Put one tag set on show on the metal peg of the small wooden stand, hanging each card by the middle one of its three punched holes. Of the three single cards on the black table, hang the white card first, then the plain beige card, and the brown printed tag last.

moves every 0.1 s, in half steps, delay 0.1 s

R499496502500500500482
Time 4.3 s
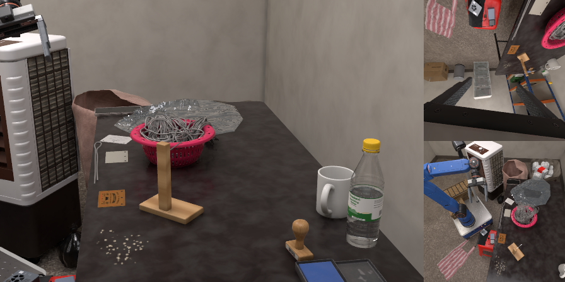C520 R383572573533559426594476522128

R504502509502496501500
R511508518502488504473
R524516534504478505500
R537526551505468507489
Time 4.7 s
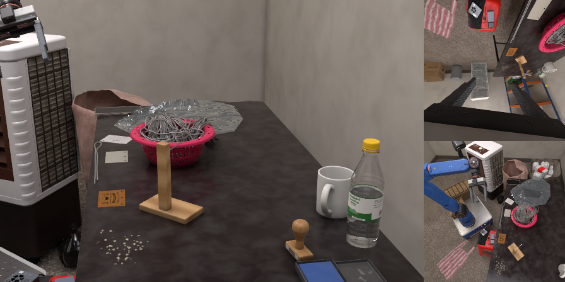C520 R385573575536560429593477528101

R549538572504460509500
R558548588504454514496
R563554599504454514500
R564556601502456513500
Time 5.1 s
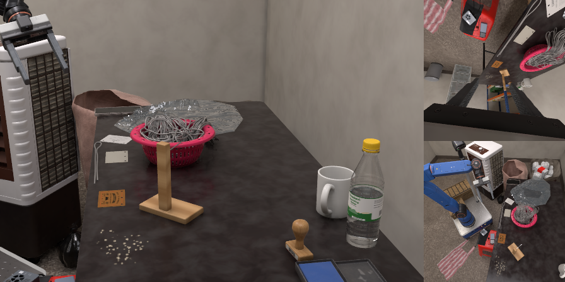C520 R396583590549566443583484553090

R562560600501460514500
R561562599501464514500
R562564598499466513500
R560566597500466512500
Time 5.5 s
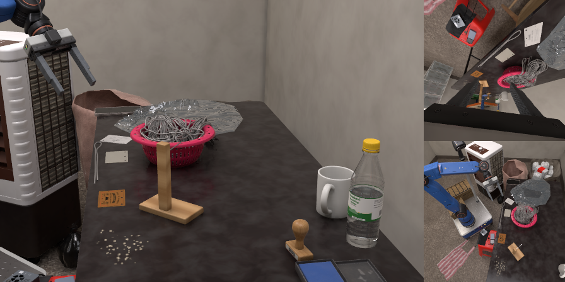C520 R409596611556571457567492574090

R559570594500468512500
R559572591500468512500
R557578586502468513500
R552582578503468511500
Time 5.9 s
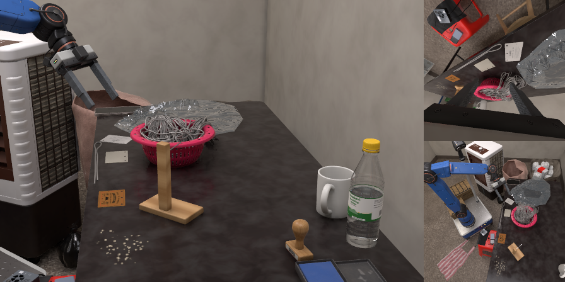C520 R422612630557576469549498587090

R545580567503472511500
R535572552502476508500
R526556535501482505500
R514540520501488505500
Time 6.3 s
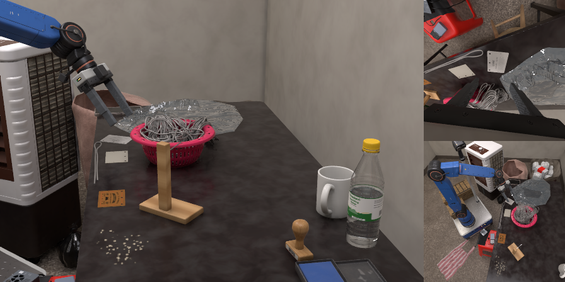C520 R431628642556581481533500595090

R506522510
R500506504
hold
hold
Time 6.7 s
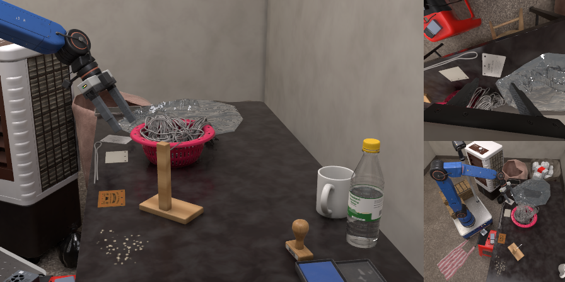C520 R432633644555582483529500596090

R500496500500498500500
hold
R498496499500500500460
R502498497500500500460
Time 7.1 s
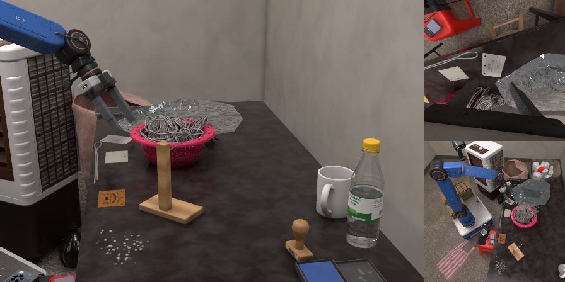C520 R432633644555582484528500596090

R507498492500500500460
R512500486500500500460
R517502482501500498467
R517504482
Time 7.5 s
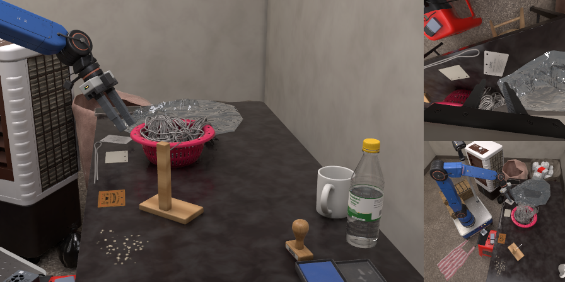C520 R435634642555582484528500596050

R516506484
R513516489
R510526494
R504526498
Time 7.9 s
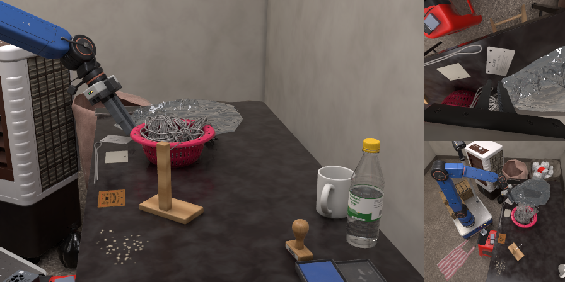C520 R438637639555582484528500596018

R501522498
R500516500
R499510502
R497502501
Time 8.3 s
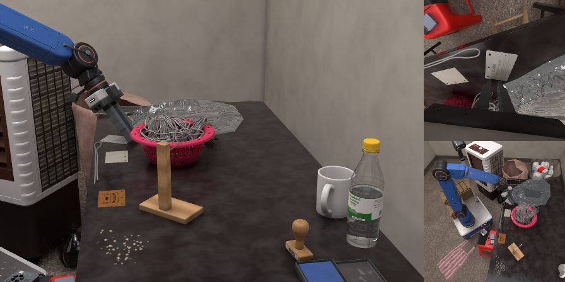C520 R439642639555582484528500596018

hold
hold
R495502501
R492500502
R484500504
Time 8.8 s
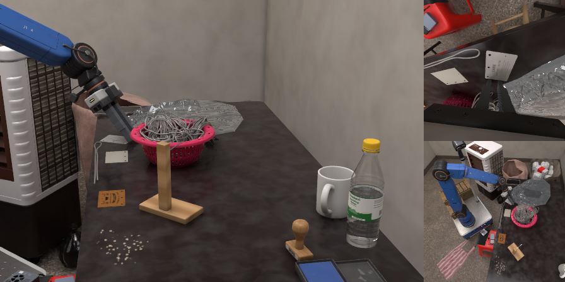C520 R439642639556581484528500596018

R477500508501498503500
R471500511501490503500
R467500513500482500500
R463500516500474500500
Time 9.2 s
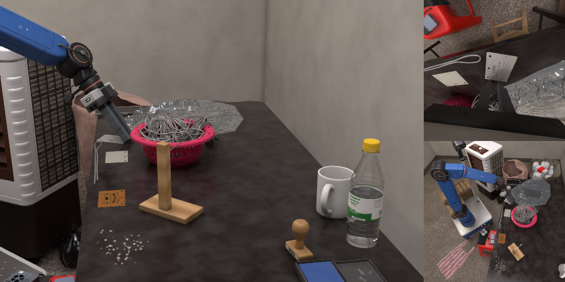C520 R435642640556582486525500597018

R463500516499468502500
R464500511501470503500
R466500508502478501500
R474500506500486500500
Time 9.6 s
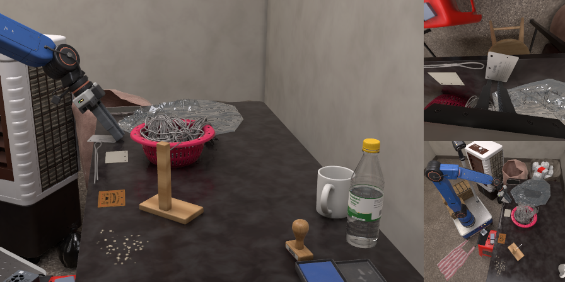C520 R428642643558582497505500600018

R482500503
R495500501
R504498500
R506492501
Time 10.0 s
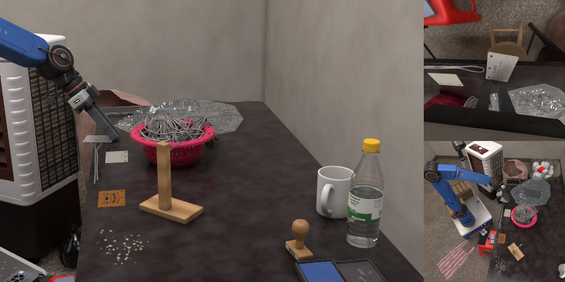C520 R424642643558582501499500600018

R502484501500500500540
R483474502500500496540
R461466500501500489540
R437476501500502484540
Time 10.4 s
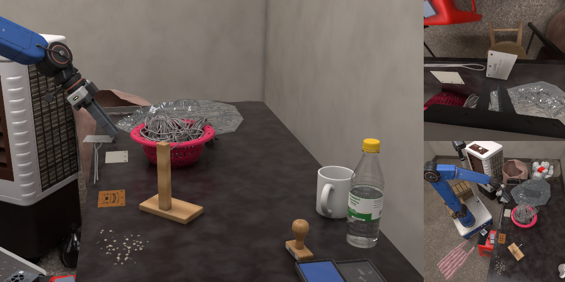C520 R423638644559581501499500600018

R425488503500502479540
R432496502501500482529
R451500502501498487500
R473502503
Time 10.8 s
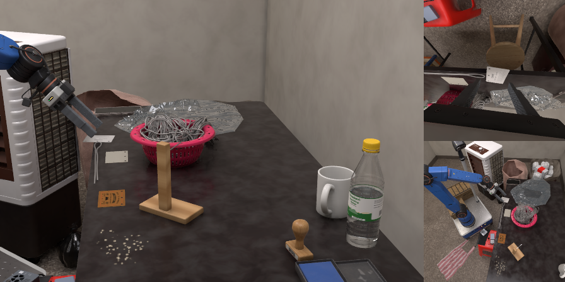C520 R409636644569572501499500600080

R489500503501500498500
R499498502
R502498501500500500500
hold
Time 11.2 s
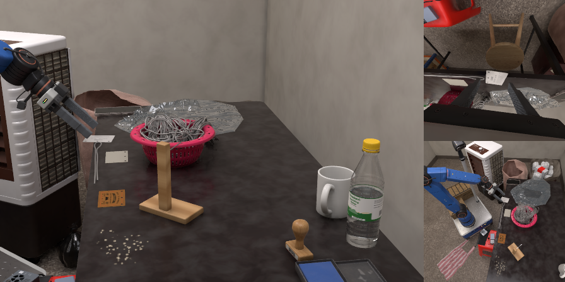C520 R407637644571571501499500600080

hold
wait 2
R497496501
R496494502
hold
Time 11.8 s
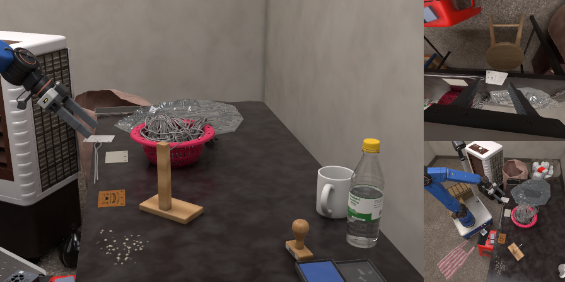C520 R407637644571571501499500600080

hold
hold
R492504502
R486510504500502500500
R486520504
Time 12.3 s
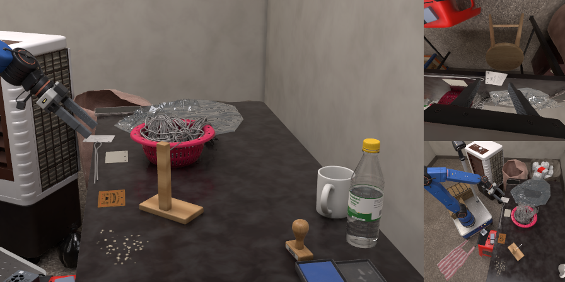C520 R406637644571571501499500600080

R488528505500502500500
R492526502
R496518502
R497508501
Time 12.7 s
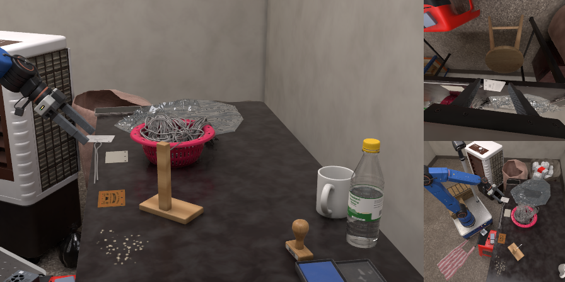C520 R404642645571571500500500600080

hold
hold
R499498502500500500478
hold
hold
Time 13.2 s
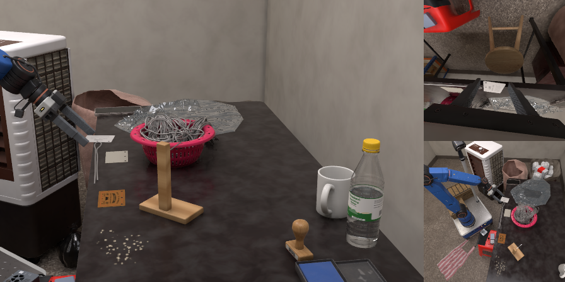C520 R404644645571571500500499600080

hold
R500496500
R500488500
R499476502
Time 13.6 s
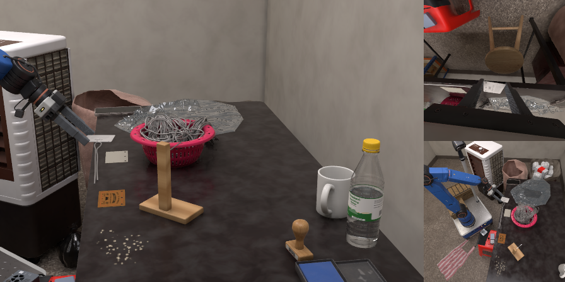C520 R404644645571571500500500600062

R499462502
R500452500
R500456500
R497470501
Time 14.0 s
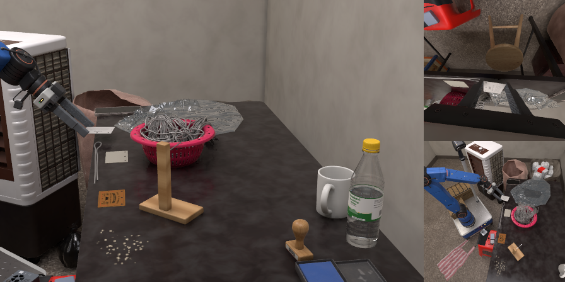C520 R404636645571571500500499600062

R499484502
hold
hold
hold
R504484498497500498500
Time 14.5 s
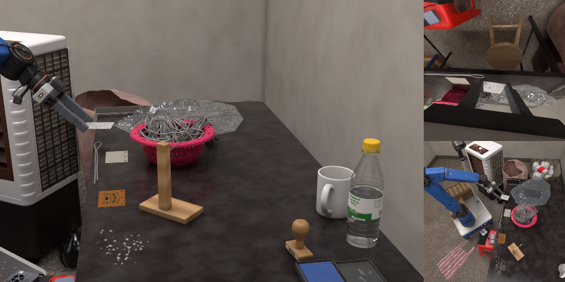C520 R404633645571571500500499600062

R512468491493500496500
R526450475486500492500
R541436461478500490500
R560426444471502490500
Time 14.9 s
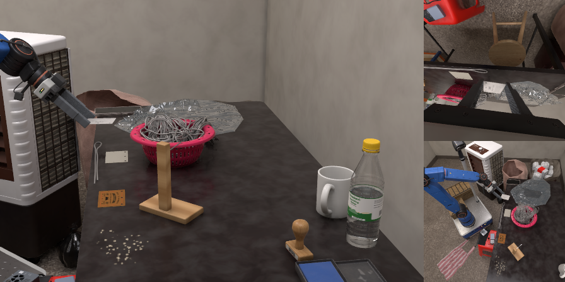C520 R407628642573569497500505600062

R573424429466506492500
R581434415464510495500
R587444409464514498500
R589452406465516501500
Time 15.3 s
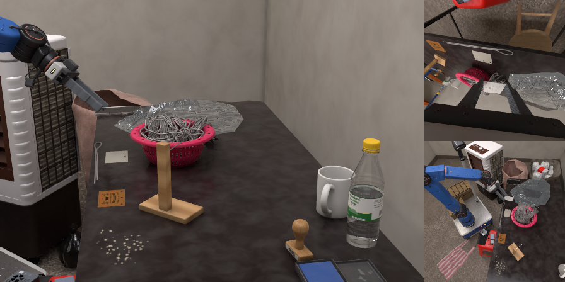C520 R419615630575564483502524597062

R588458403466518503500
R588464403467518506500
R587470400468518507500
R585474399470518508500
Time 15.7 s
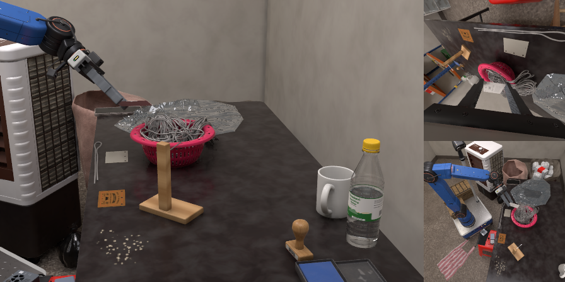C520 R440605607569559457512549586062

R584476398471518511500
R585482396470518513500
R581486394469516514500
R578492392468516519500
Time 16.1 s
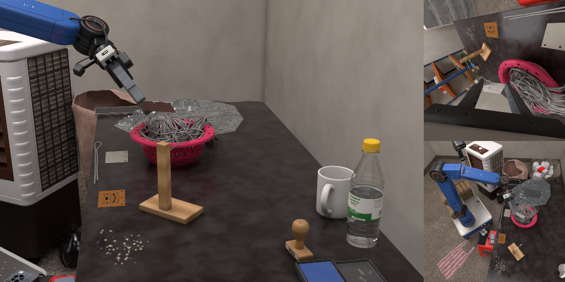C520 R458601585557554438516566573062

R572496389469516522500
R565506387469516526500
R553512387469516530500
R534520400470514531500
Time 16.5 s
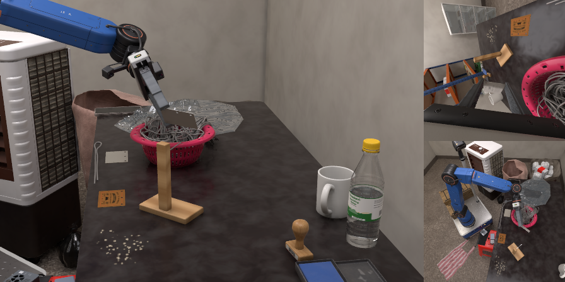C520 R473601561541548422510582556062

R520524417474512529500
R506520441483508522500
R500516463489506515500
R496504484
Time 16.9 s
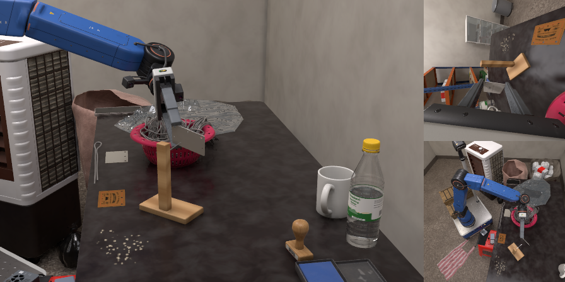C520 R479607543524541412495591541062

R499500495
hold
hold
hold
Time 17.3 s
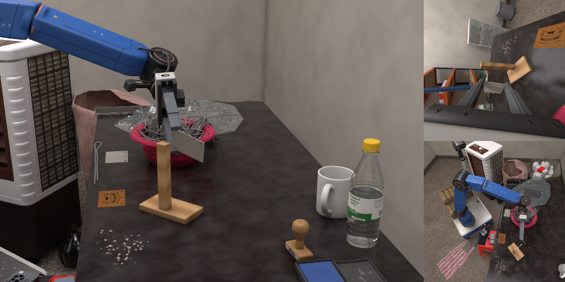C520 R478608541522539411493592539061

hold
hold
R497494498
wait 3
R495498497
R490500494
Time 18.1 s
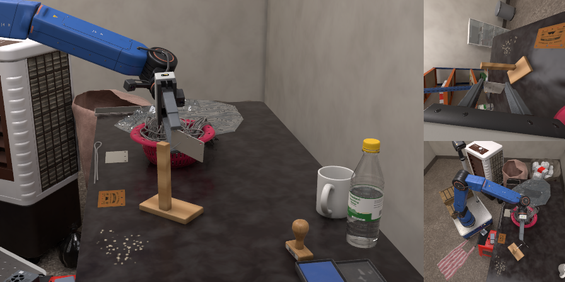C520 R478608540522539411494592539061

R485500489
R482502487
R485502487
R488500489
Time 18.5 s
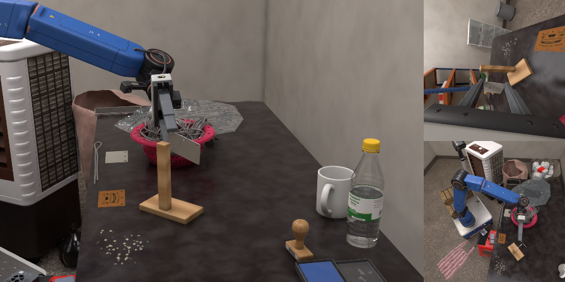C520 R476609538522539411494592539061

R490498490
R490498490
R492496491
R494496494
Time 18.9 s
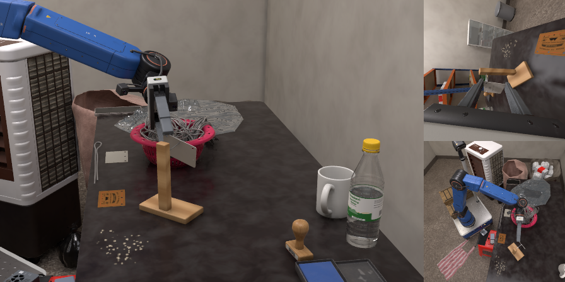C520 R474609536522539411493592539061

hold
hold
hold
R496496495
R492498491
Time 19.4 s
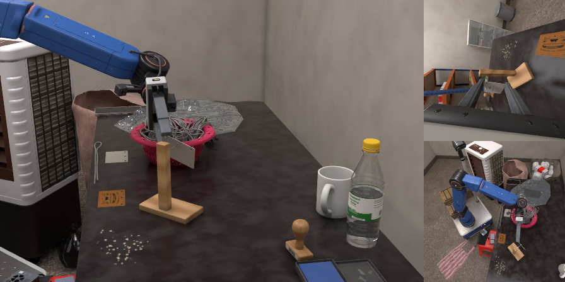C520 R473609535522539411493592539061

R487498483
R485500478
R482500476
R483500477
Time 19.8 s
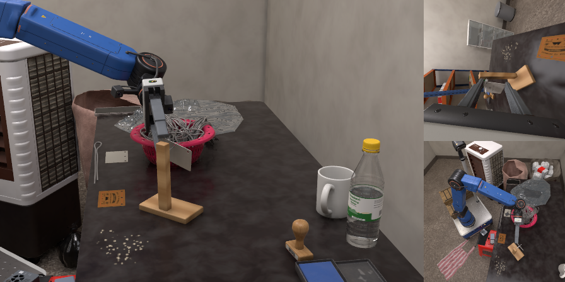C520 R472610532522539411494592539061

R486498480
R489498487500500500527
hold
hold
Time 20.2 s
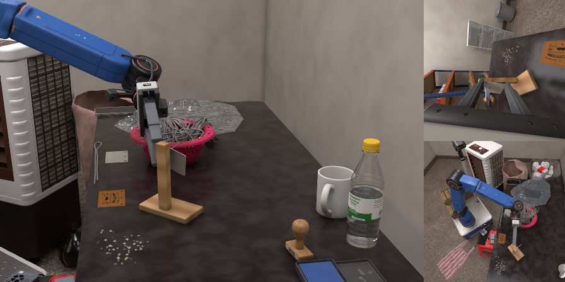C520 R469611528522539411493592539061

hold
hold
hold
hold
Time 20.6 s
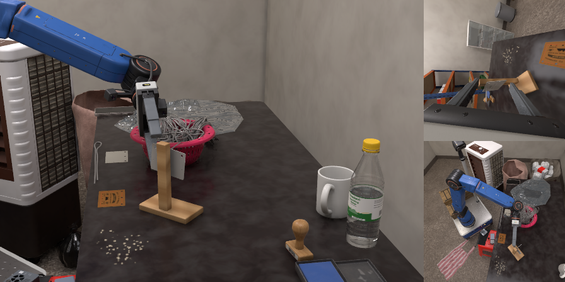C520 R468611528522539411493592539088

hold
hold
hold
hold
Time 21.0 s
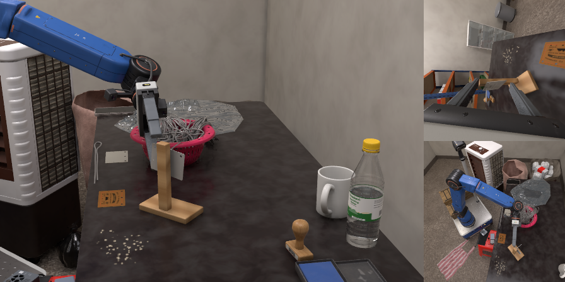C520 R468611528522539411493592539088

hold
R499494509
R501488522500500500490
R508482534502502497500
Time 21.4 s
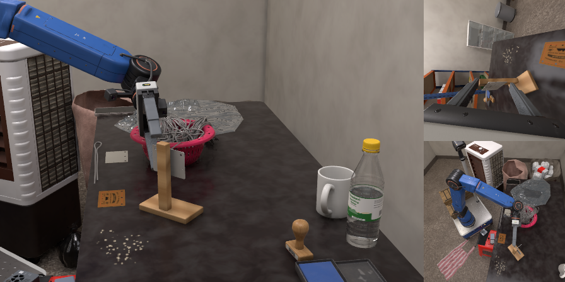C520 R469610528522539411493592539088

R515478543503504490482
R522476550508508477500
R527474550512514463491
R525474542518520448500
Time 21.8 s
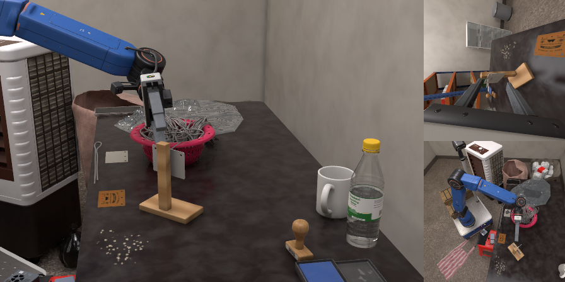C520 R471607536522540411499591541071

R519480536524526438492
R507482532528532431500
R499486534529534429491
R486486536529536429500
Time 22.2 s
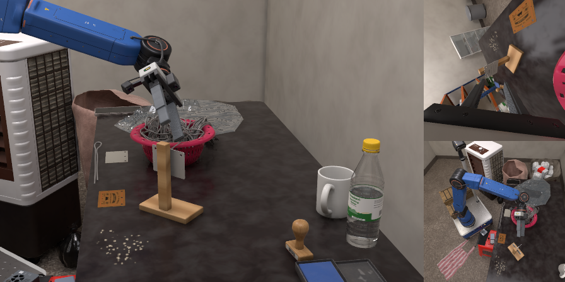C520 R476603544524544413541576550054

R476490537531536430492
R466492538533538431500
R458494541533540431491
R450496543533540431500
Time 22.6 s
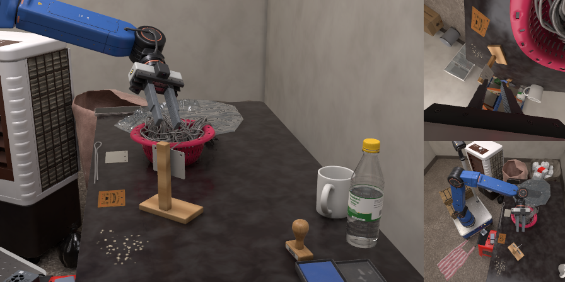C520 R472602553526550417587525542037

R445498544534542432491
R439500546535544435500
R435504546536544438500
R430506545536546438500
